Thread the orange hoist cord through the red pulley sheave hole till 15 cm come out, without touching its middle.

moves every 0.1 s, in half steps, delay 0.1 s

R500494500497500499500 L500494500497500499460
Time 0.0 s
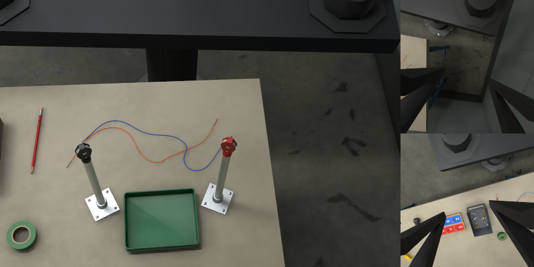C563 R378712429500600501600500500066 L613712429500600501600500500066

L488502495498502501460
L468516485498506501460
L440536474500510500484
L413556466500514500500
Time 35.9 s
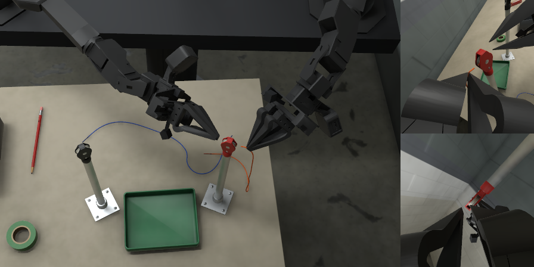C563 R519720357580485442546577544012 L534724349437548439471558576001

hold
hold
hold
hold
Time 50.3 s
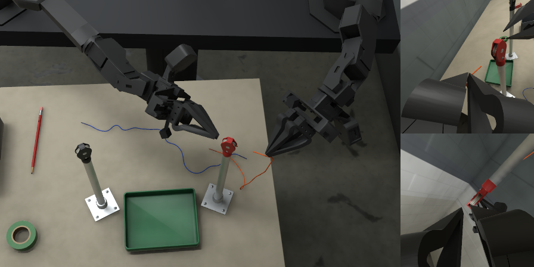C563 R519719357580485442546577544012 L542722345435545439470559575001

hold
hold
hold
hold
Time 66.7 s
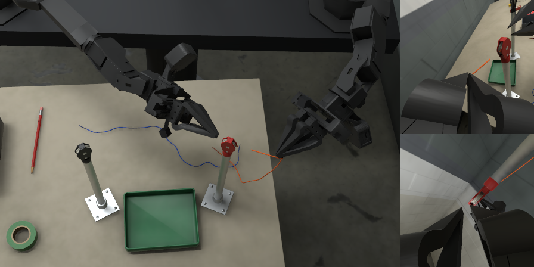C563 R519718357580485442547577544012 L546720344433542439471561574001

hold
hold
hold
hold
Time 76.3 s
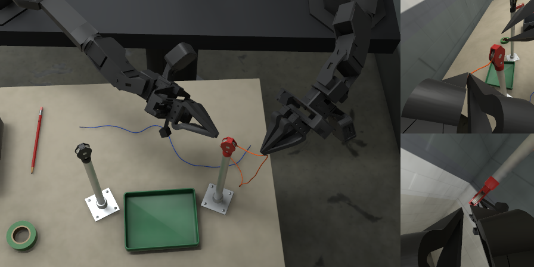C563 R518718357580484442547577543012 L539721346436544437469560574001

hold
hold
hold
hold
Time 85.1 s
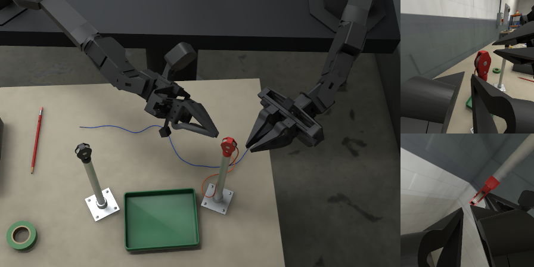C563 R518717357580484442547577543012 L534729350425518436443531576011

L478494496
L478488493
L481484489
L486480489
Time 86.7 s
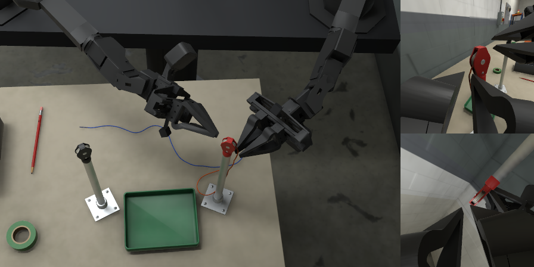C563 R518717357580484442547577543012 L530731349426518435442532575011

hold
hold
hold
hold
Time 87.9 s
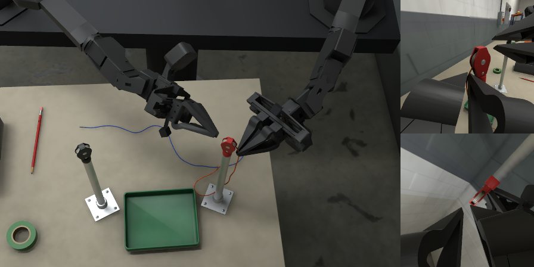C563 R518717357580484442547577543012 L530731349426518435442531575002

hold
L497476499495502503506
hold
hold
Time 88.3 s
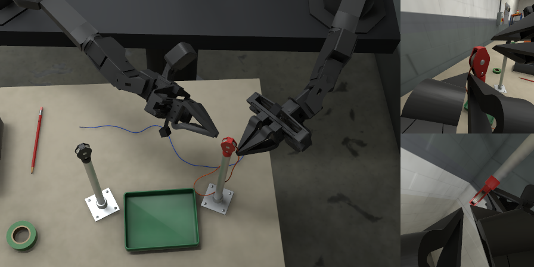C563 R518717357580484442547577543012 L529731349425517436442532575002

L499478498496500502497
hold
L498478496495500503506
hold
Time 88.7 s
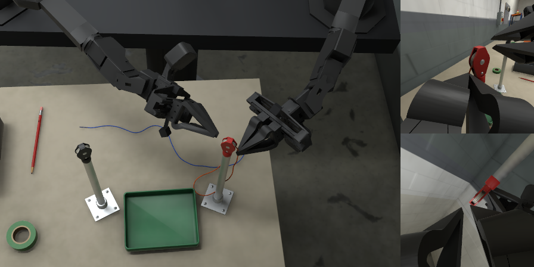C563 R518717357580484442547577543012 L529731349425518436443531576002

hold
L499476498496500502497
hold
L499476498496500502506
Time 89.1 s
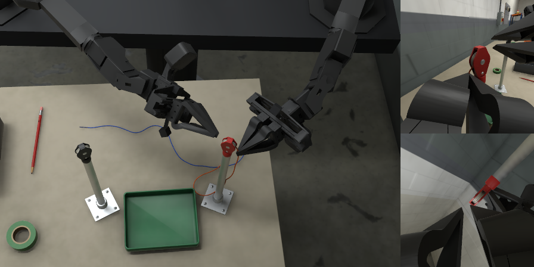C563 R518717357580484442547577543012 L529731349425518436442531576000

hold
hold
L499474498495500503497
hold
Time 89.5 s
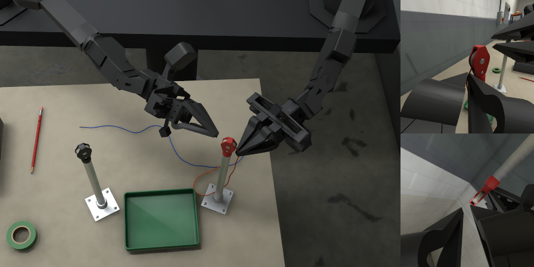C563 R518717357580484442547577543012 L529731349425518436443531576000

L499474498495500503506
hold
L499474498495500503497
hold
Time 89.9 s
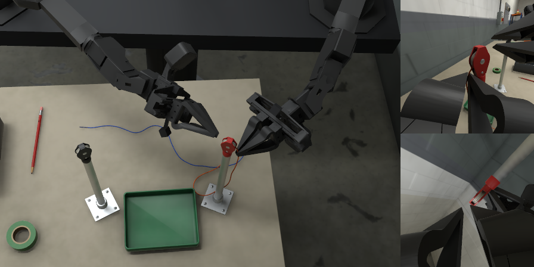C563 R518717357580484442547577543012 L529731349425518436443531576001

L499474498495500503505
hold
L499476498
hold
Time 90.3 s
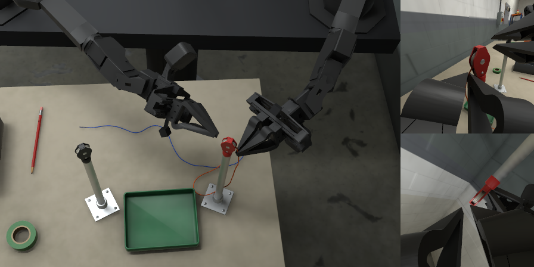C563 R518717357580484442547577543012 L529731349425518436442532575001

hold
L499476498
hold
hold
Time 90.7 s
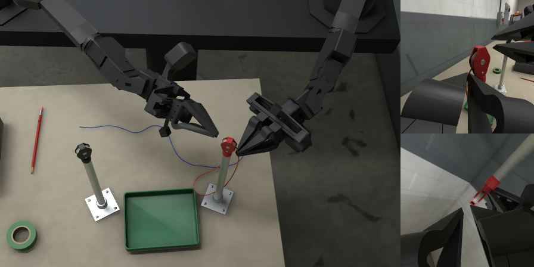C563 R518717357580484442547577543012 L529731349425517436442532575001

hold
hold
hold
hold
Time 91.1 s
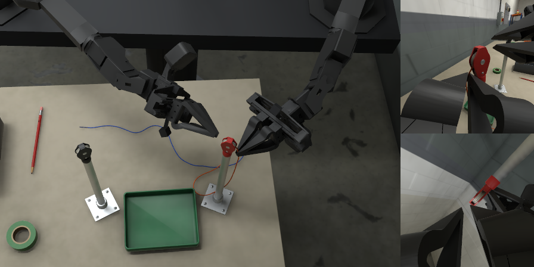C563 R518717357580484442547577543012 L529731349425517436442532575001

hold
hold
hold
hold
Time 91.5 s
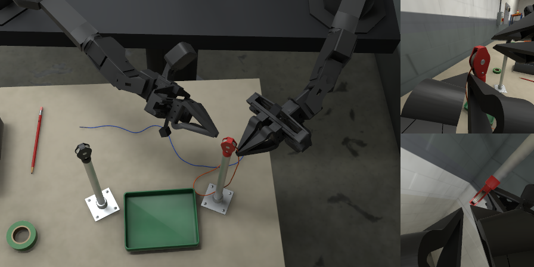C563 R518717357580484442547577543012 L529731349425517436442532575001

hold
hold
hold
hold
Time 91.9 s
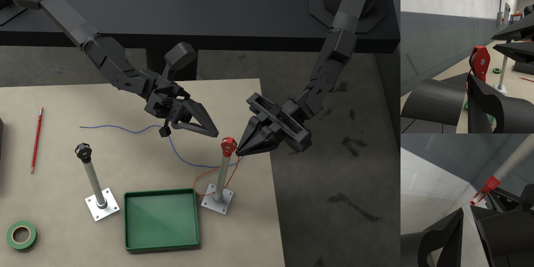C563 R518717357580484442547577543012 L529731349425517436442532575001

hold
hold
hold
hold
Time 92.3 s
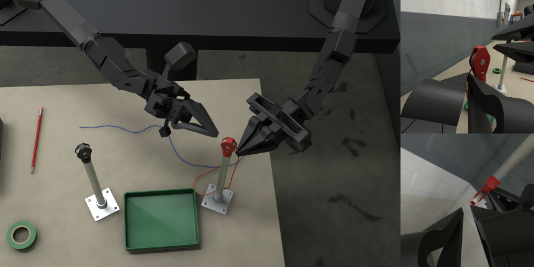C563 R518717357580484442547577543012 L529731349425517436442532575001

hold
hold
hold
hold
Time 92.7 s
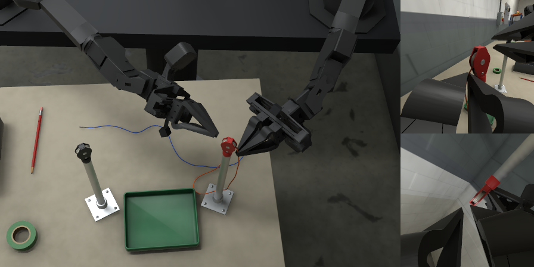C563 R518717357580484442547577543012 L529731349425517436442532575001

hold
hold
hold
hold
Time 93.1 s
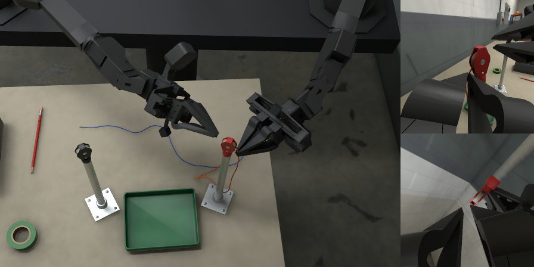C563 R518717357580484442547577543012 L529731349425517436442532575001

L500468500
L500460500494500501500
L501452502491500496500
L501442502487500491500
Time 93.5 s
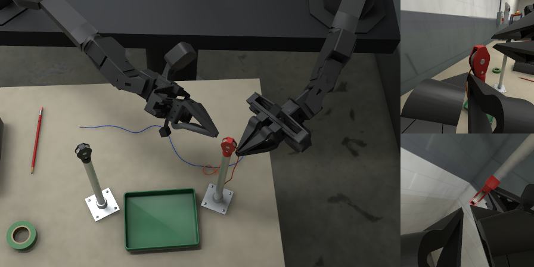C563 R518717357580484442547577543012 L529731349426519436443532576001

L504440503484502481500
L505438504480502470500
L509438504478502462500
L511440504476502458500
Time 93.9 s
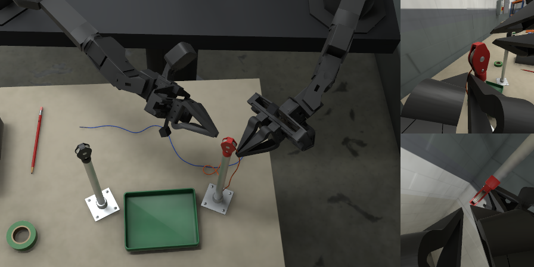C563 R518717357580484442547577543012 L530732349428528436449542575001

L511440504476504456500
L512440501475504455500
L512438501475504455500
L513440500475504455500
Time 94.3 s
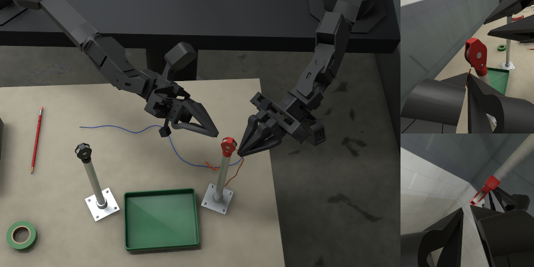C563 R518717357580484442547577543012 L531731349435541435463557573001

L513450500477504460500
L512460496480502465500
L512468494485502470500
L513476491487502471500
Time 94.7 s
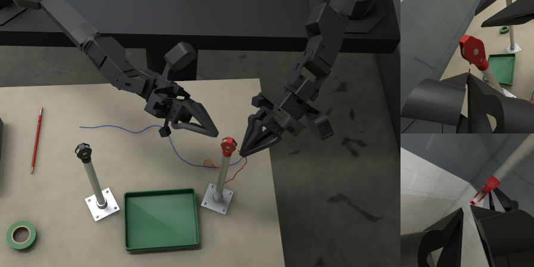C563 R518717357580484442547577543012 L532731349444549434478568570001

L515480490487502466500
L518482491485502463500
L521480492486500464500
L527476491485500471500
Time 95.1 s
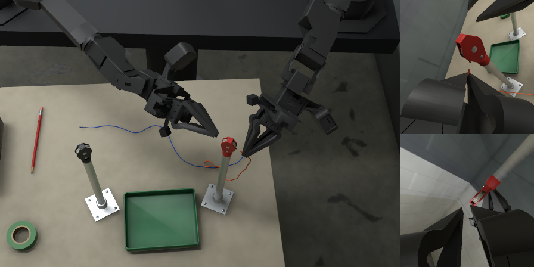C563 R518717357580484442547577543012 L533730349452556432493575566001

L530466489488498481500
L533456490489498492500
L538454487490496498500
L548456484
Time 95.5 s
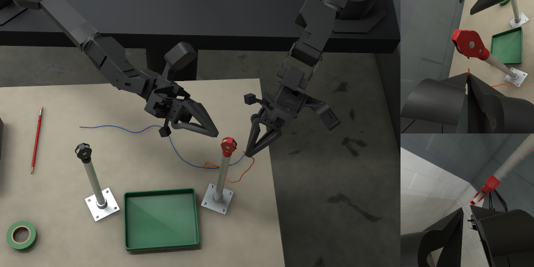C563 R518717357580484442547577543012 L534730349456558431500577564001

L560456481
L570458478
L571460477
L567462477
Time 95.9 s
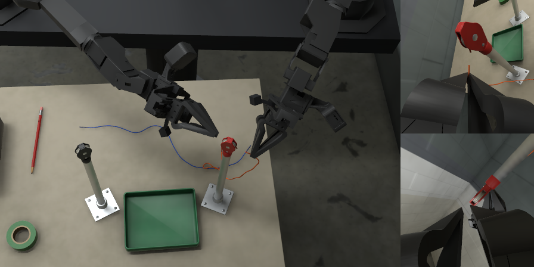C563 R518717357580484442547577543012 L538730347456557431501577564001

L559462479
L552460483492494502500
hold
hold
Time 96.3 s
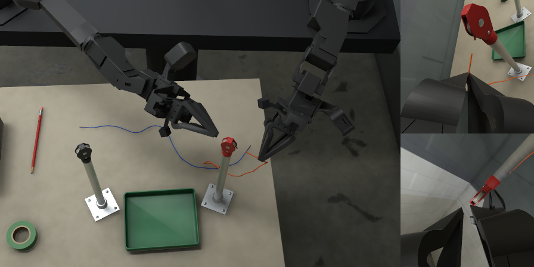C563 R518717357580484442547577543012 L540730346455557431501577564001

hold
hold
hold
hold
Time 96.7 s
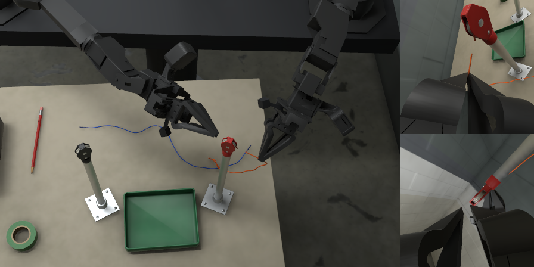C563 R518717357580484442547577543012 L540730346455557431501577564001

hold
hold
hold
hold
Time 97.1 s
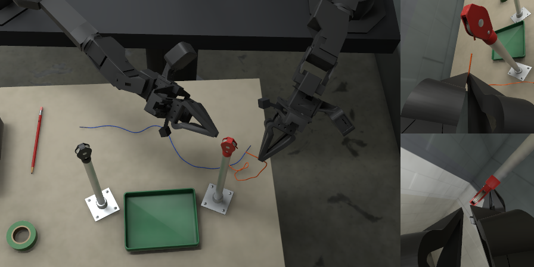C563 R518717357580484442547577543012 L540730346455557431501577564001

hold
hold
hold
hold
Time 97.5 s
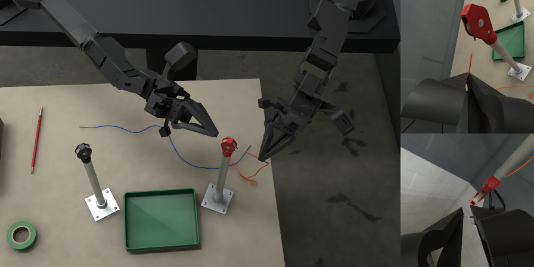C563 R518717357580484442547577543012 L540730346455557431501577564001

hold
L524466499495496503500
L506468508496498502500
L492456511495500503500
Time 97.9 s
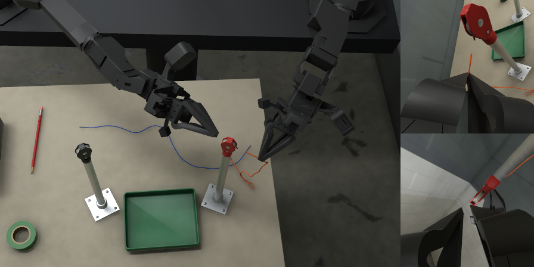C563 R518717357580484442547577543012 L540731347455558432501577564001

L483444511491500505500
L485436505488500504500
L490436503487500505500
L493440504
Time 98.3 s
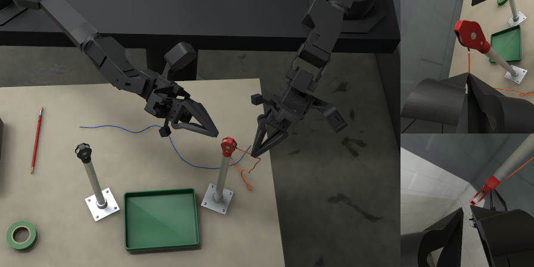C563 R518717357580484442547577543012 L536730348455557432501577564001

hold
L496446505489500505500
hold
hold
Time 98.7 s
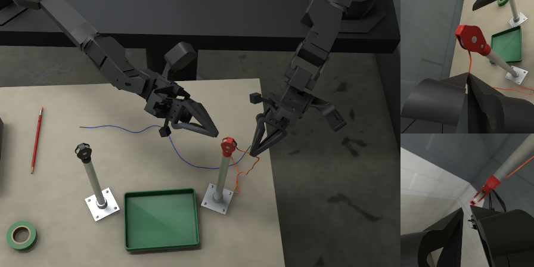C563 R518717357580484442547577543012 L536730348455557432501577564001

L497448504489500505510
L499448503
hold
L502454508493500504500
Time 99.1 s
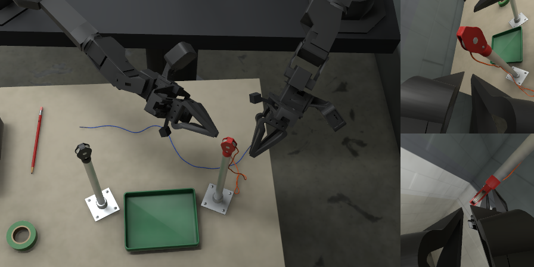C563 R518717357580484442547577543012 L536729348455557431500577564011

L503460514497500504500
L506462520502500513500
L506460520504500525500
L506452517506498538500
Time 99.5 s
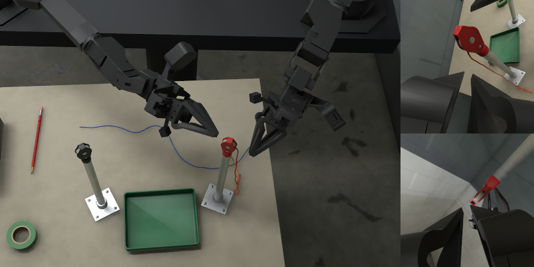C563 R518717357580484442547577543012 L535731350452558434498574567011

L511448512505496545500
L512444510505494549500
L510444511505494549500
L505446511505494549500
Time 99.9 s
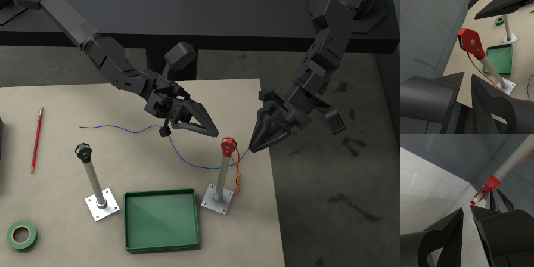C563 R518717357580484442547577543012 L536730351441551437481567572011

L504448512505494549500
L502460508507494544500
L500478504507494537500
L497484504508494534500
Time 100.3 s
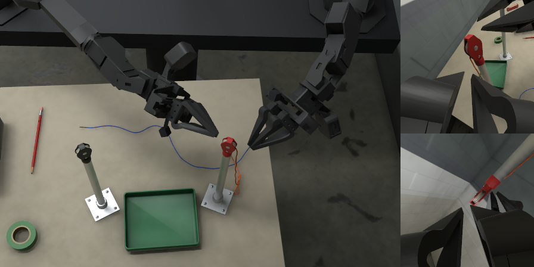C563 R518717357580484442547577543012 L536730352432541439466556575011

L496486502507494537500
L494486501510494542500
L495488498509492545500
L496490497511492544500
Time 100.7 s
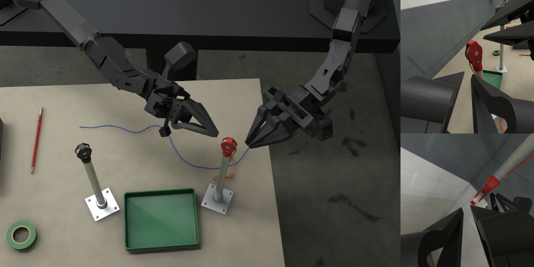C563 R518717357580484442547577543012 L534729353427531439455545577011

L496492497510494537500
L499490498508496529500
L501490497505498522500
L502488499503498514500
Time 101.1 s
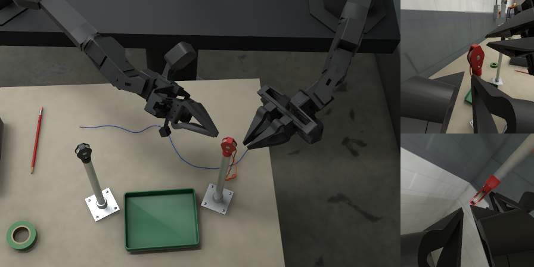C563 R518717357580484442547577543012 L534730353424522439446532578011

hold
L502488499
hold
hold
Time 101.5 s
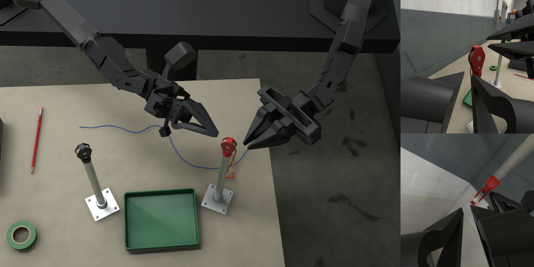C563 R518717357580484442547577543012 L534730353424520439445530578011

hold
hold
L502488499
hold
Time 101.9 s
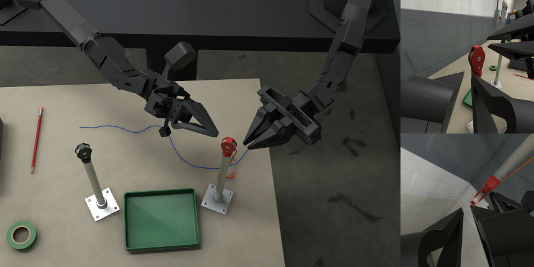C563 R518717357580484442547577543012 L534730353424520439445530578011

hold
hold
hold
hold
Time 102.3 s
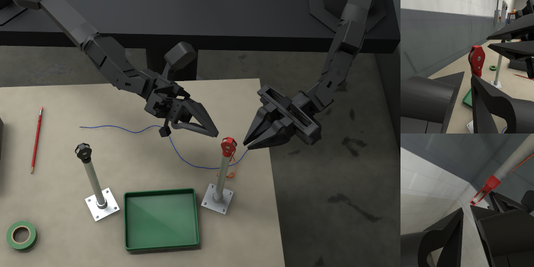C563 R518717357580484442547577543012 L534730353424520439445530578011

hold
hold
hold
hold
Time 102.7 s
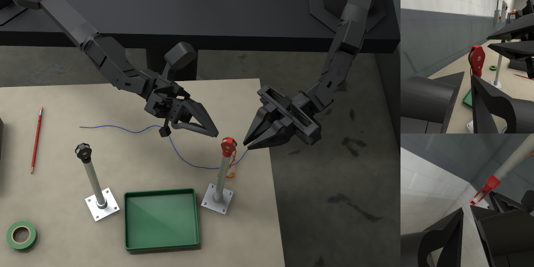C563 R518717357580484442547577543012 L534730353424520439445530578011

hold
hold
hold
hold
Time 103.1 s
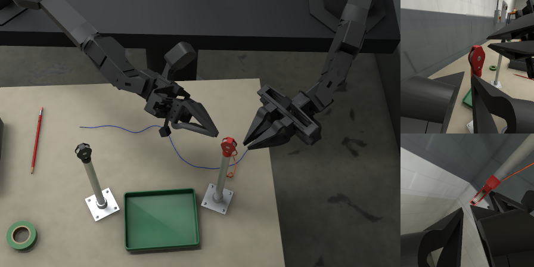C563 R518717357580484442547577543012 L534730353424520439445530578011

hold
hold
hold
hold
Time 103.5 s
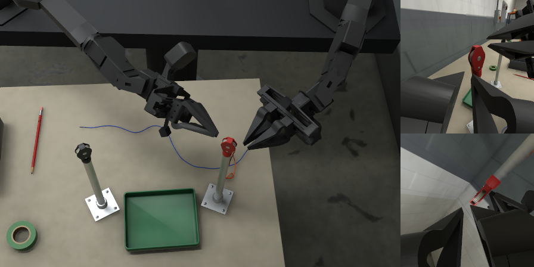C563 R518717357580484442547577543012 L534730353424520439445530578011

hold
hold
hold
hold
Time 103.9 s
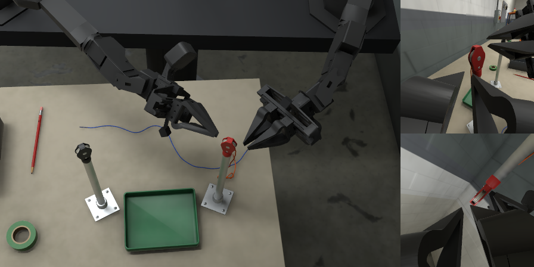C563 R518717357580484442547577543012 L534730353424521439445530578011

hold
hold
hold
hold
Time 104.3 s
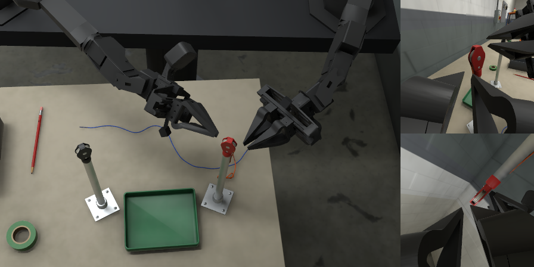C563 R518717357580484442547577543012 L534730353424521439445530578011

hold
hold
hold
hold
